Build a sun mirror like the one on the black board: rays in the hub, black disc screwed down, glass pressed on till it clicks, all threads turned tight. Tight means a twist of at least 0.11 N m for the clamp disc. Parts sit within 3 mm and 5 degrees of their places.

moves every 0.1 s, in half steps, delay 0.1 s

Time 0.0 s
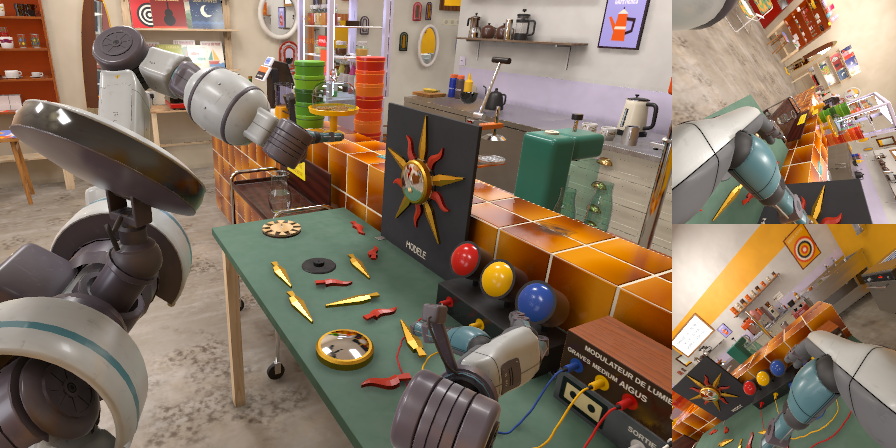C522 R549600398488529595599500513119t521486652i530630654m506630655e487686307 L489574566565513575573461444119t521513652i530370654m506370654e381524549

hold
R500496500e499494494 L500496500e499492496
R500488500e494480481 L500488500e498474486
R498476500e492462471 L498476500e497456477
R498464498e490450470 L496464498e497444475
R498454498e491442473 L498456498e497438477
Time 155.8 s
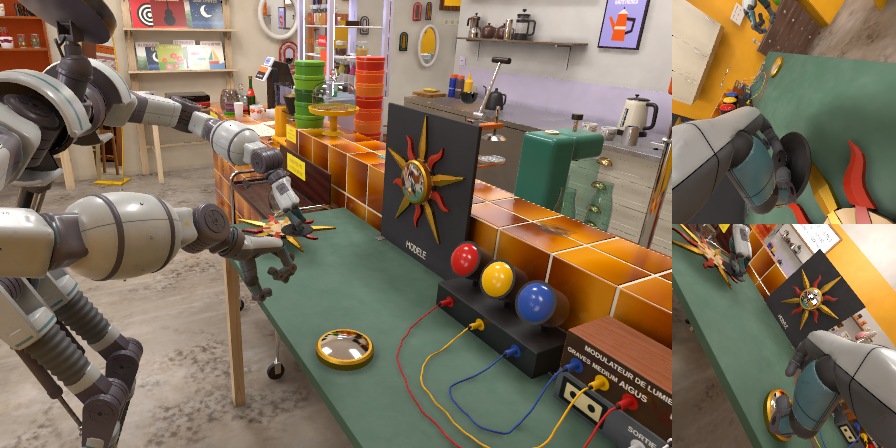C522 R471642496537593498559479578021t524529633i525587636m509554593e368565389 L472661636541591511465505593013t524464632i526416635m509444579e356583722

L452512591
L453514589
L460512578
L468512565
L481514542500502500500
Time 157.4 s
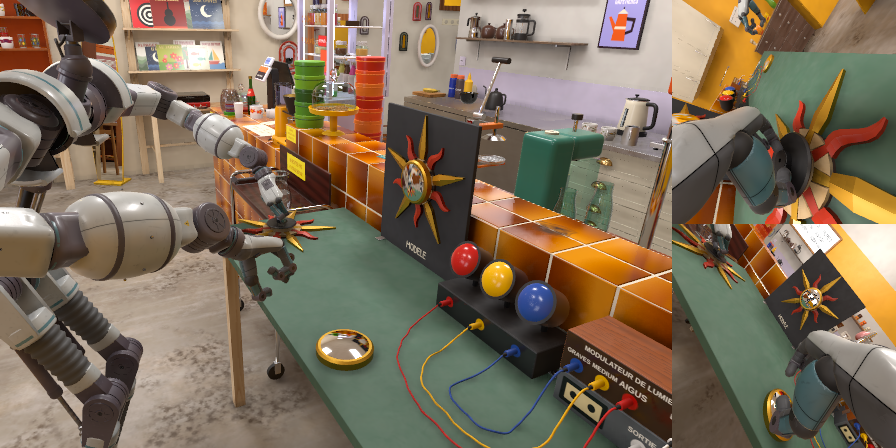C522 R471642496537593497559479578021t524529633i525587636m509554593e369565389 L457668665541591511465504594015t524465633i525416635m509444579e335573728

L502510502502500502500
L500510500
L498512500
L498512500
L500510500
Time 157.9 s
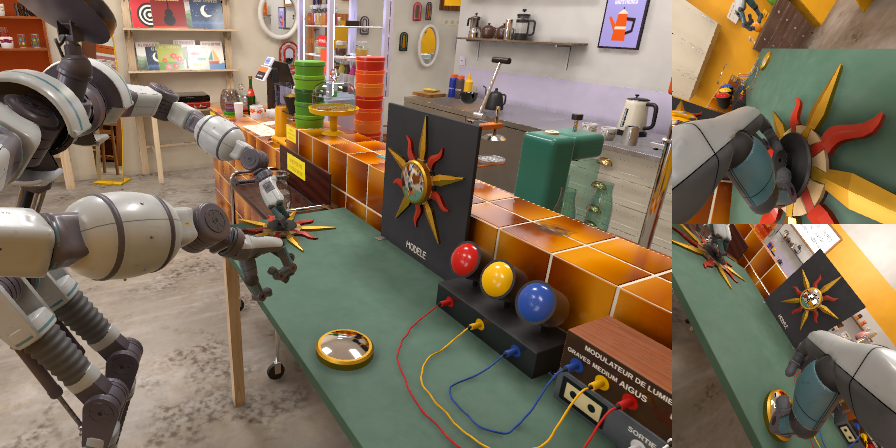C522 R471642496537593497559479578021t524529633i525587636m509554593e369565389 L457671666539591512464503593015t524465633i525416635m509444579e336574728

hold
L500502500
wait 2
Rt504503501i499504502m500500501 Lt500495499
Rt532519503i499521509m499499518
Rt555542494i501553507m497536555
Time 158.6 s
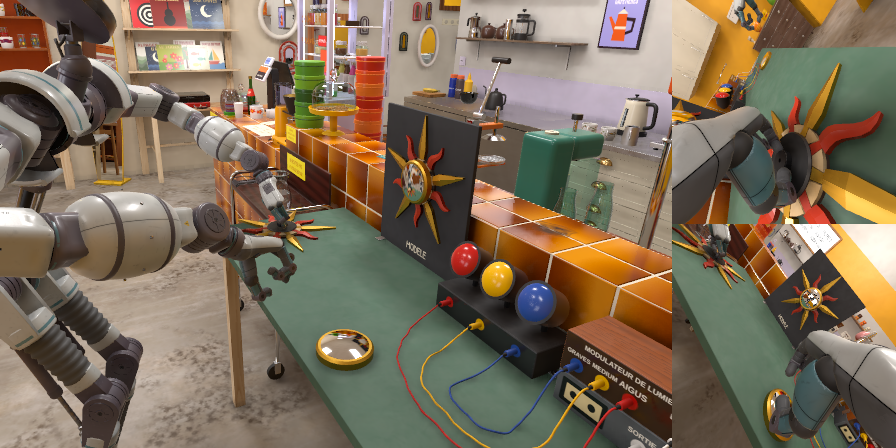C522 R471642496537593497559479578021t527530634i525589637m509554594e369565389 L457672666539591512464503593014t524465633i525416635m509444579e336574728

Rt557564477i505573491m497600554
Rt529573461i512566476m499626518
Rt494564460i511539476m501597484
Rt486537475i508515486m501543477
Rt494513489i502500501m500509493
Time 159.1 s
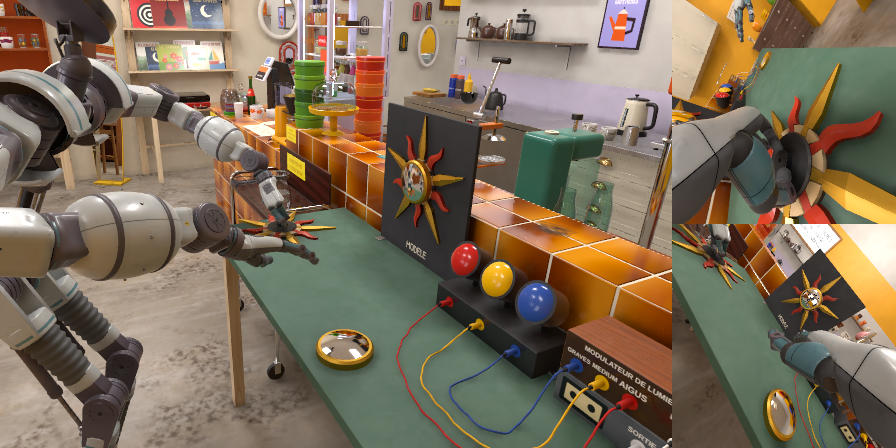C522 R471642496537593497559479578037t584619596i535674622m506678637e369565389 L457672666539591512464503593014t524465633i525416635m509444579e336574728

Rt498491507i493472524m499474516
Rt491473516i489432537m499415518
Rt476456516i490399529m501381478
Rt462446503i497412510m503404445
Rt464455494i500446497m503455444
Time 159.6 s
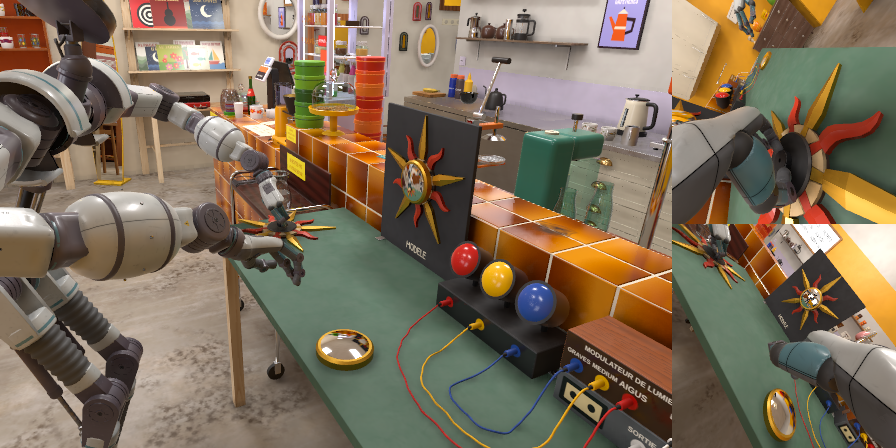C522 R471642496537593497559479578000t562594609i524596659m507577637e369565389 L457672666539591512464503593014t524465633i525416635m509444579e336574728

Rt475472494i501481496
Rt487487494i500496499m500499491
Rt492497495i500498499
R499502508t498499498i500498499 Lt500498499i500502499
R500502520502500500500t498500498i501497499 Lt500501500i500501500
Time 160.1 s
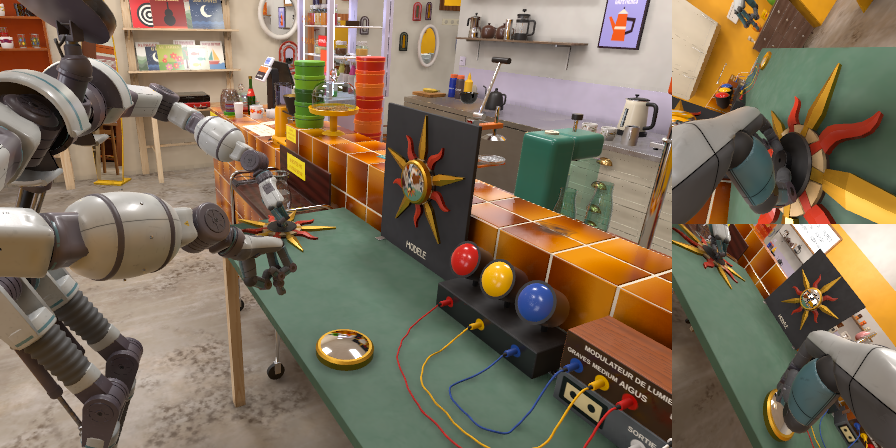C522 R471642496537593497559479578000t532554603i525562654m508555593e369565389 L457672666539591512464503593014t524465633i525416635m509444579e336574728

R499504542i500499500 Li500499500
R500508564504498500500 Lt500501500
R498512584506498503500t499501498i500499500 L502494500t500501500i500498500
R498512598506500503500 L502480500
R497512606506500503500 L505462505500498500500t500506500i499495500m500500501
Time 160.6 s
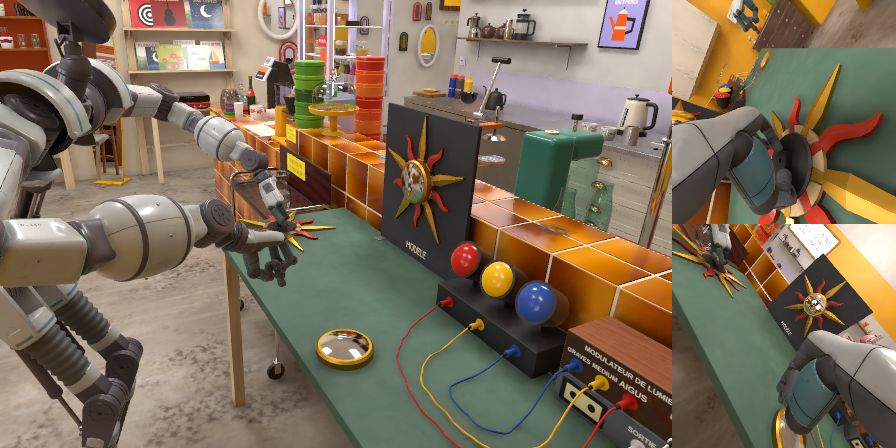C522 R470644511536593501558477578000t530554601i526561654m508555593e377572392 L457671666539591512464503593017t524467633i525414635m509444579e336574728

R497512608506498503500e579562548 L512446514498494500500t500507501m500501506
R497512608506498501500e578562554 L528444532496484500500t500505500m500502509
R497512608506498501500e575564560 L550460553492472501500t500502500i500499500m500502509e508486501
R497514608506498503500e570568565 L562478566490466501500m500500507
R499512609508498503500e566566571 L570478571488464499500m500499505
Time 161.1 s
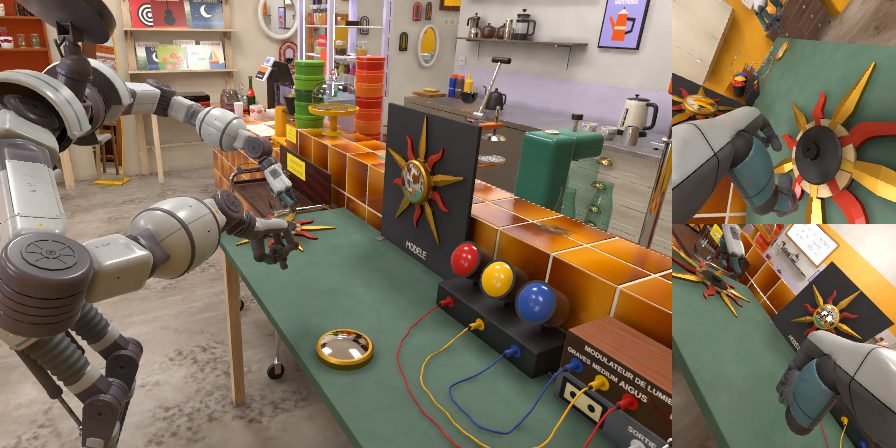C522 R469647540534594506558474577000t530554600i526560654m508555593e397589405 L465660674537592514451506587025t524473633i525410635m509447588e335571728

R499514609508500503500e563566576 L566474571490464499500
R495514608506500503500e561564580 L564466570490462497500m500500502
R495512608506498501500e556560584 L564460570490462497500
R497514608506498501500e550558587 L566456571491462495500
R497514608506498501500e545554588 L562456566493466495500
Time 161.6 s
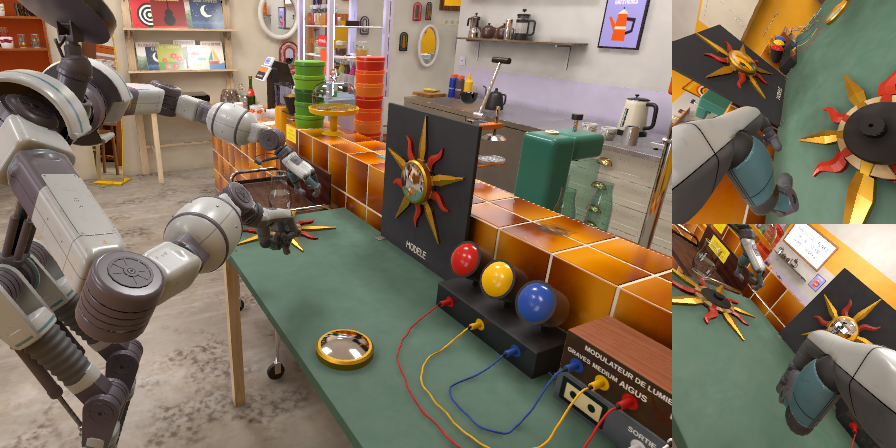C522 R468650569531594512558472576000t530554600i526560654m508555593e414606426 L482651693533593516426515565025t524473633i525410635m509446592e340571728

R497512608508498503500e541552592 L555456559495470495500
R497512606508500503500e537550593 L541466545495476495500
R497510606508500501500e533546595 L528476532497482496500
R497512608506498501500e528542596 L517484522499488496500
R497512608506498501500e524538598 L510492513500494498500
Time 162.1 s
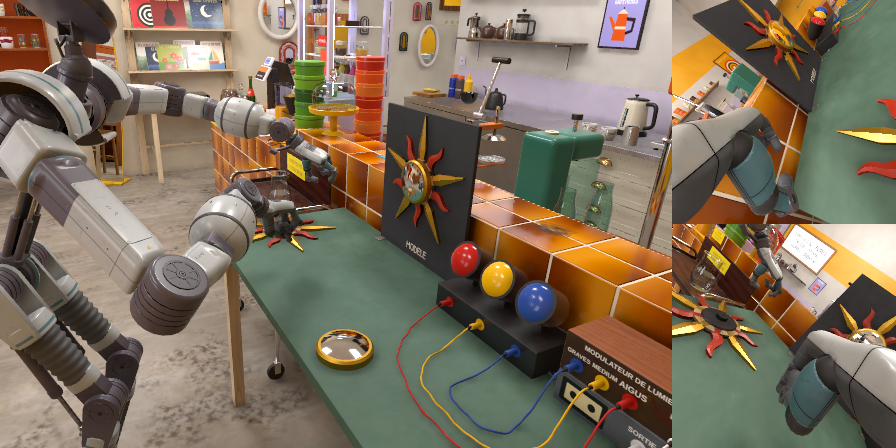C522 R467654598528594517558469575000t530554600i526560654m508555593e425619451 L494642705532593518414521546025t524473633i525410635m509446592e345571727

R497512608508498501500e520536597 L507494507
R497514606508498503500e514534596
R497514606506500503500e510530598 L500500500
R497512606506500501500e508526598
R495514608508498501500e504524595
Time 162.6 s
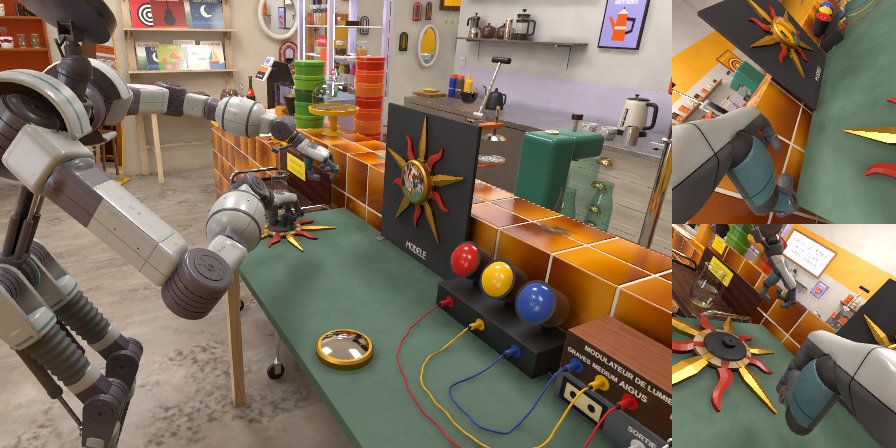C522 R466657627526594522558466574000t530554600i526560654m508555593e431628477 L495641706532593519413521545025t524473633i525410635m509446592e346571727

R495516608508498501500e500522595
R498512600508498501500e497516590
R497512588506500501500e494514580
R500510568506500501500
R500506548
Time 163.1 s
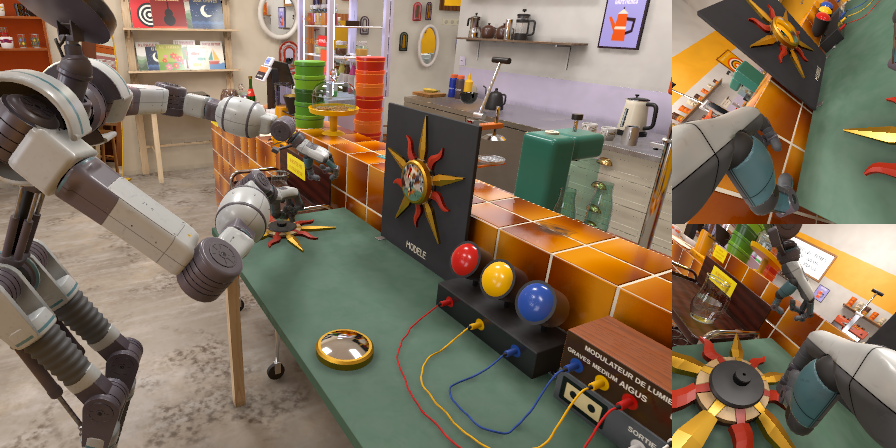C522 R465660653524593528558463573000t530554600i526560654m508555593e431632502 L495641706532593519413521545025t524473633i525410635m509446592e346571727

R501504528
R500500516502500500500
R501502508
hold
L500500500500498500500
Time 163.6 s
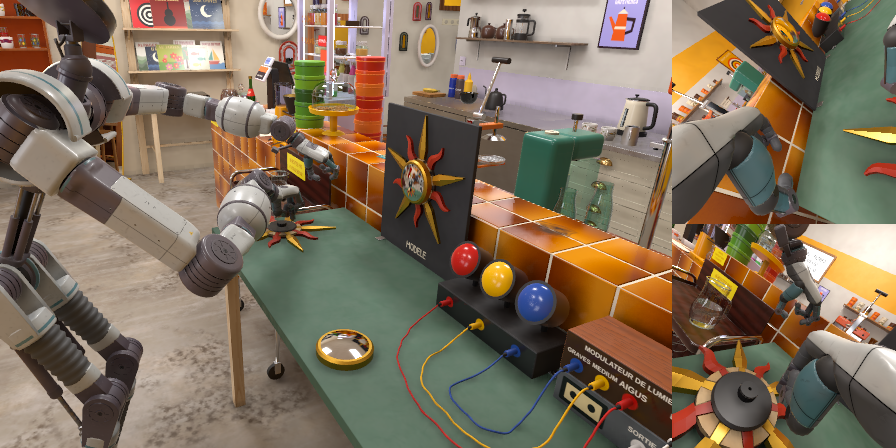C522 R465661660523593529558463572000t530554600i526560654m508555593e430634509 L495641706532593519413521545025t524473633i525410635m509446592e346571727

hold
L500500500
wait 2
R498512502
R496526503
R493536505
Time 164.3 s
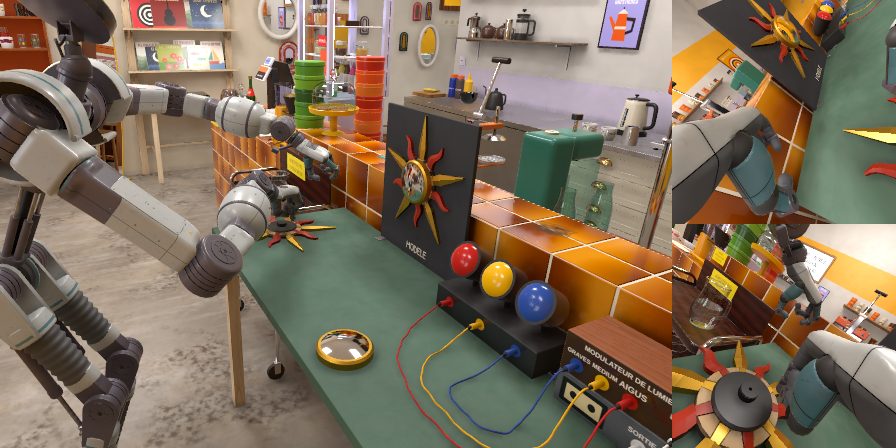C522 R465662660524593529558462572000t530554600i526560654m508555593e429634509 L495641706532593519413521544025t524473633i525410635m509446592e345571727

R493534505
R496526503e496506501
R496514501
R498506500
hold
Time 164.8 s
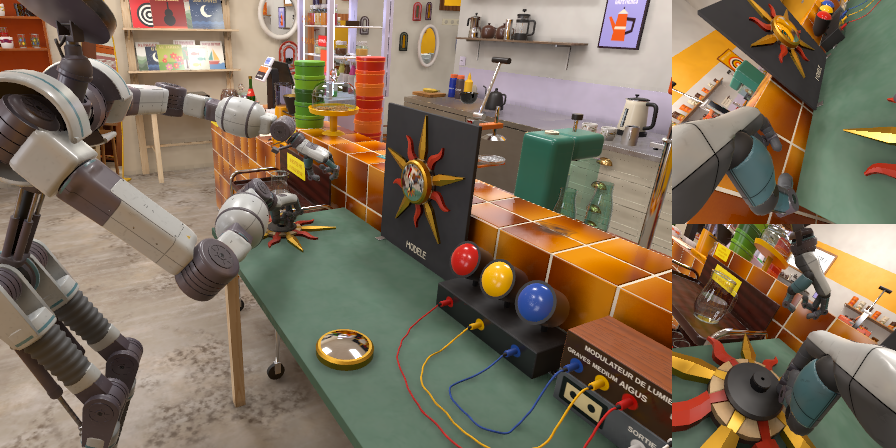C522 R463669661524593529558462572000t530554600i526560654m508555593e427637510 L495641706532593519413521544025t524473633i525410635m509446592e345571727

hold
hold
R497504494
R492504487
R483504478
R473504474
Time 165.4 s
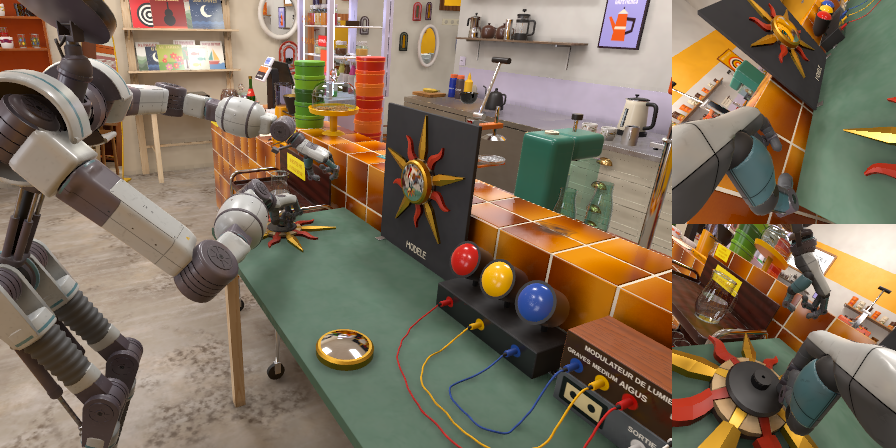C522 R462669659524593530558462572000t530554600i526560654m508555593e427637508 L495641706532593519413521544025t524473633i525410635m509446592e345571727

R461504477
R451504486
R445504501
R448506516i500498499
R456504533
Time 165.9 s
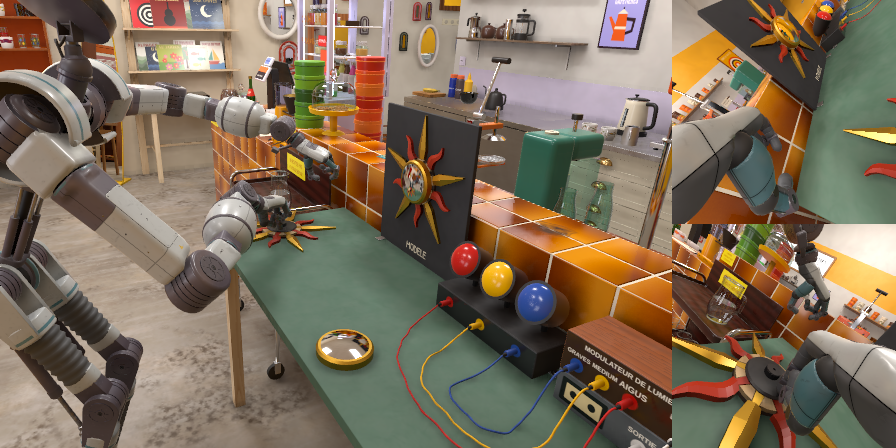C522 R452669655524592530558462572000t530554600i526560654m508555593e422642504 L495641706532593519413521544025t524473633i525410635m509446592e345571727

R468504544
R483504552i500501500
R497504554
R516504552
R531504546i499502501
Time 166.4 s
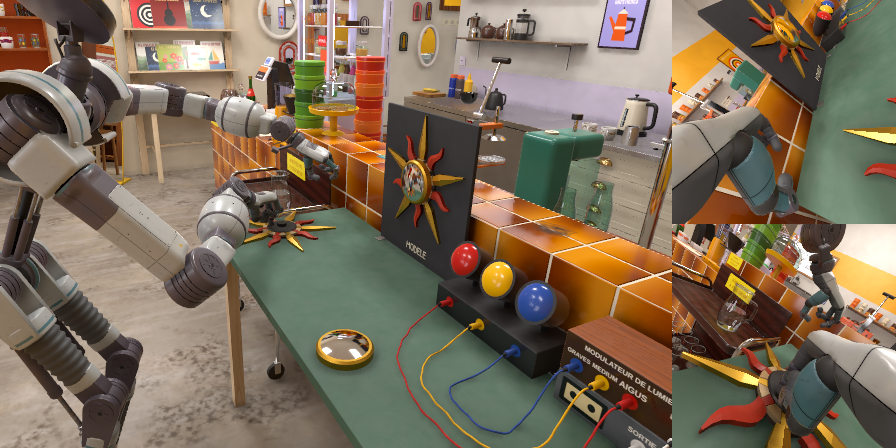C522 R445669666524593529558462572000t530553600i526559653m508555593e419645516 L495641706532593519413521544025t524473633i525410635m509446592e345571727

R544504534
R552504519
R556504501
R554504487
R548504472
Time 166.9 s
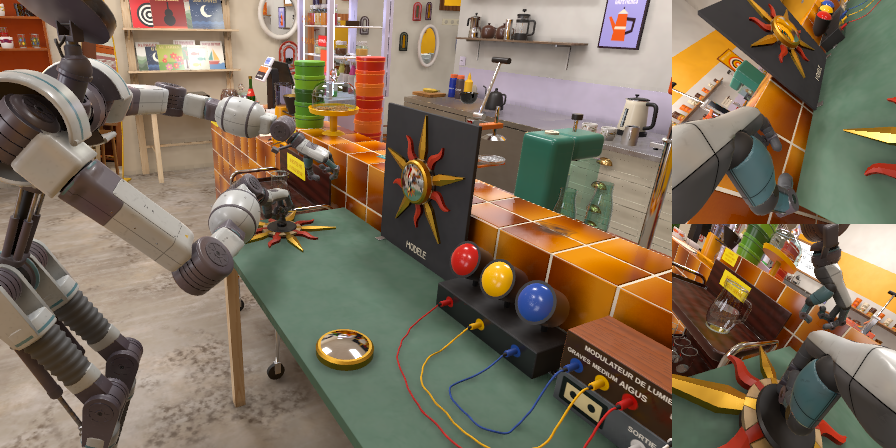C522 R456669674524593529558462572000t530554600i526560654m508555593e422641523 L495641706532593519413521544025t524473633i525410635m509446592e345571727

R539504459
R525504449
R509504445
R491504446
R476504451
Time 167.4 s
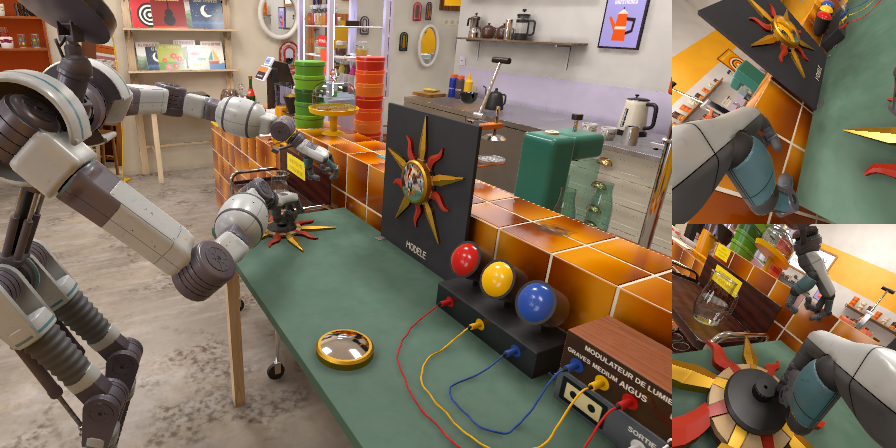C522 R464669663524593530558462572000t530554600i526561654m508555593e424640513 L495641706532593519413521544025t524473633i525410635m509446592e345571727

R463504461i500499499
R453504474
R447506491
R447504507i500501500
R451504524
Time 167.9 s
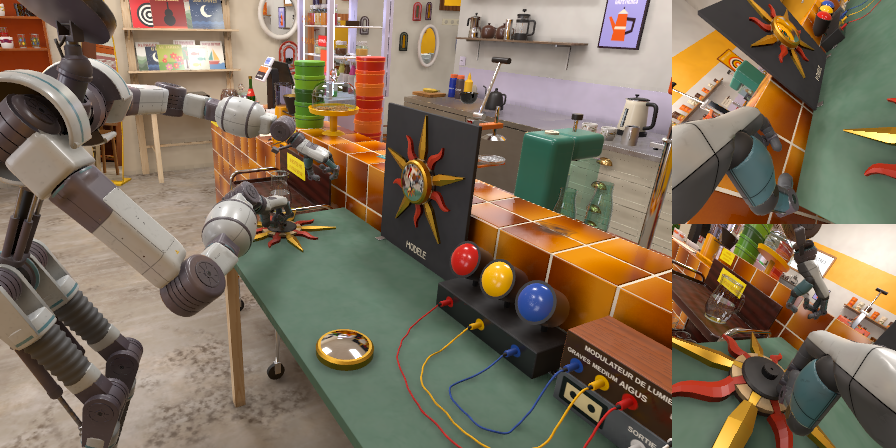C522 R454669655524592530558462572000t530554600i526560654m508555593e419645505 L495641706532593519413521544025t524473633i525410635m509446592e345571727

R459506537
R474504547i499502500
R487504553
R505504553i499503500
R520504551
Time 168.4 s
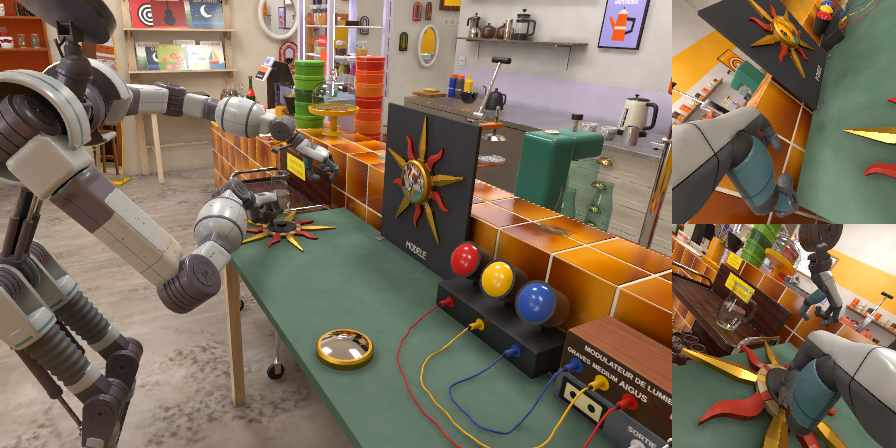C522 R445669665524593530558462572000t530553600i526559653m508555593e415648515 L495641706532593519413521544025t524473633i525410635m509446592e345571727

R535504541i499504501
R547504530
R555504513i499504501
R555502497i499504501
R553502478i499505501
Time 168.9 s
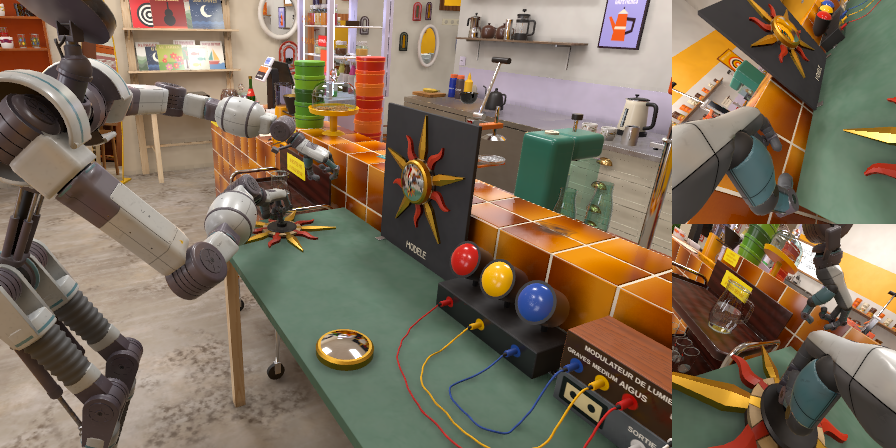C522 R454669674523593529558463572000t530554600i526560654m508555593e417645524 L495641706532593519413521544025t524473633i525410635m509446592e345571727

R547502465
R532504456i499505501
R519504448
R501502446i499506501
R486504448
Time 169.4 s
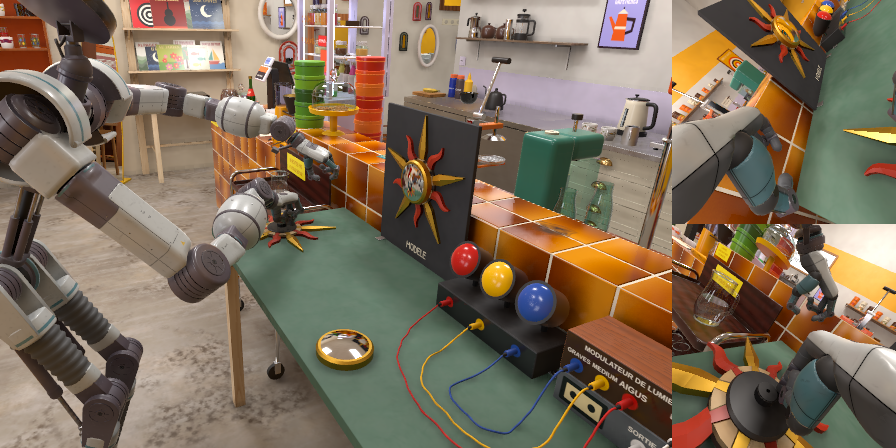C522 R464669665524593529558462572000t530554600i526561654m508555593e420643516 L495641706532593519413521544025t524473633i525410635m509446592e345571727

R469504456
R458504467i499505501
R448504481
R444504497
R446504513
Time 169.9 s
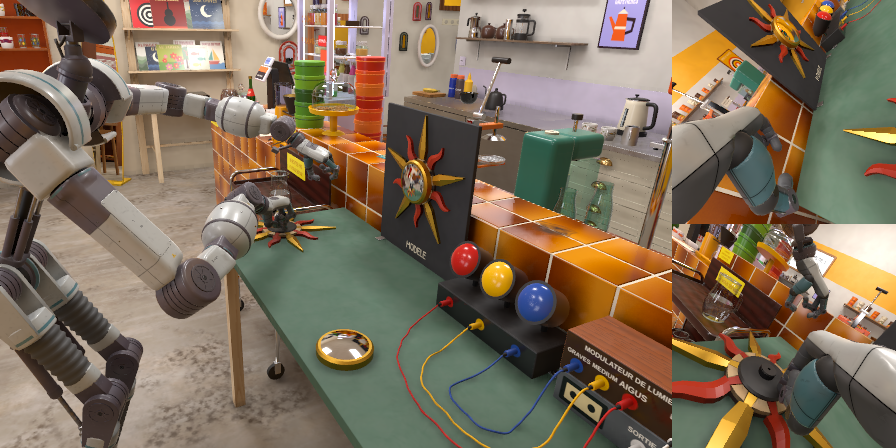C522 R456669655524592530558462572000t530554600i525563654m508555593e416648506 L495641706532593519413521544025t524473633i525410635m509446592e346571727

R452504530
R464504544
R477504552
R495504554
R509504554
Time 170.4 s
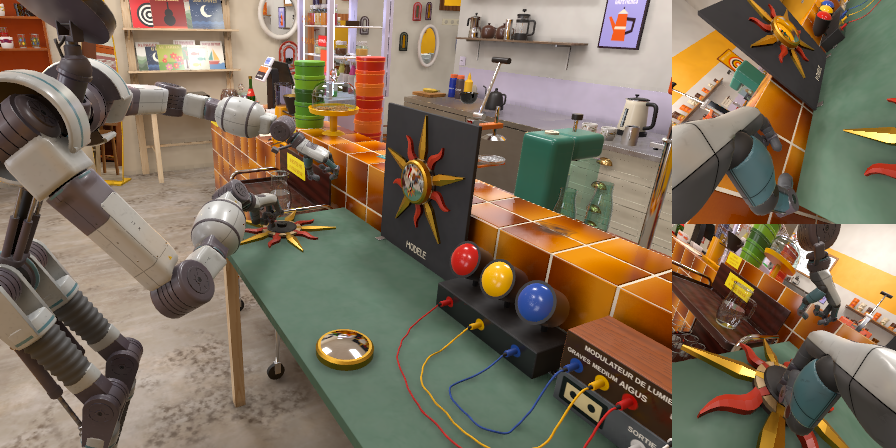C522 R445669663524593530558462572000t530554600i525562654m508555593e411652514 L495641706532593519413521544025t524473633i525410635m509446592e345571727

R528504548
R539502539
R549502524
R553502509500498500500
R554502491
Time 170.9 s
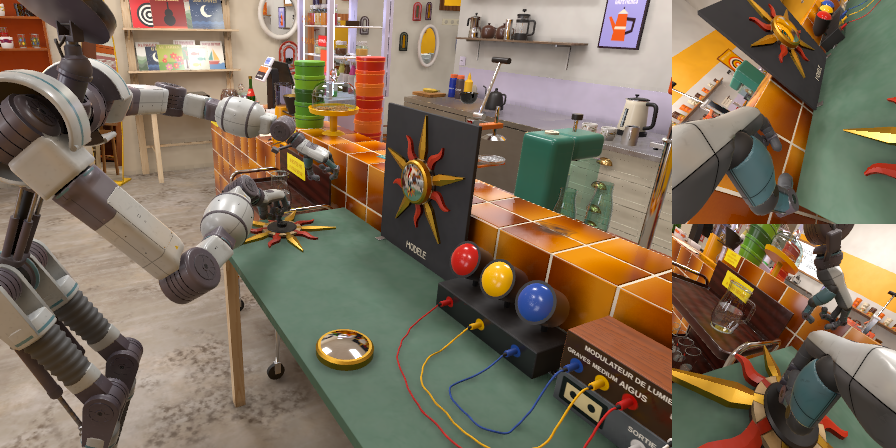C522 R452669674523593529558463572000t530554600i525562654m508555593e413648525 L495641706532593519413521544025t524473633i525410635m509446592e345571727

R549502476
R541502461
R528502451
R511504447
R495502447
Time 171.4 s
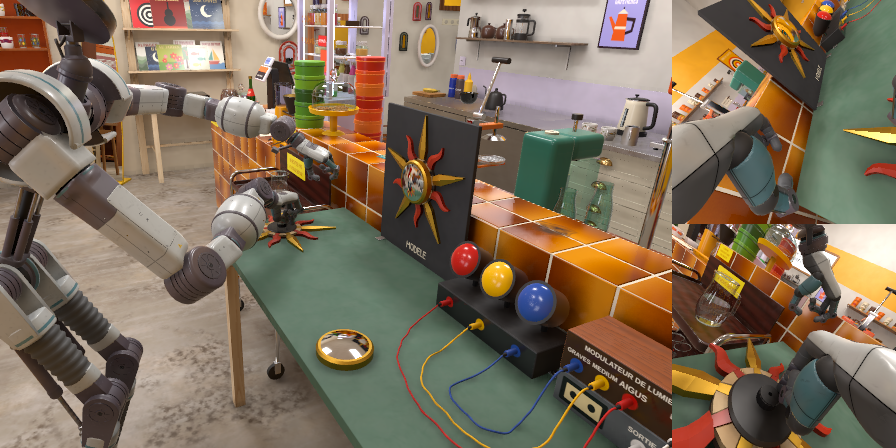C522 R464669667523593529557463573000t530554600i525562654m508555593e417646518 L495641706532593519413521544025t524473633i525410635m509446592e345571727

R478504453i499505501
R466504462
R463502475
R465502488
R472504497
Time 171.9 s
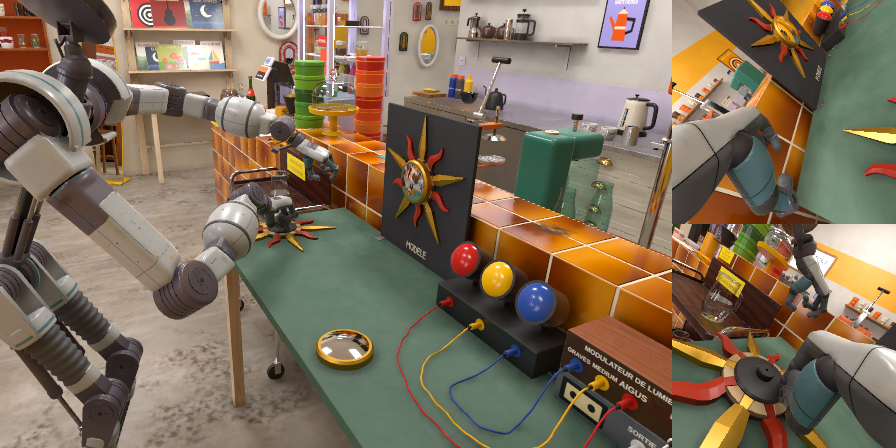C522 R458669656523593530557462573000t530554600i525563655m508555593e414650507 L495641706532593519413521544025t524473633i525410635m509446592e345571727

R480504500
Ri499504500
hold
Ri499503500
hold
R498500502 L498502500t500499500i500502500
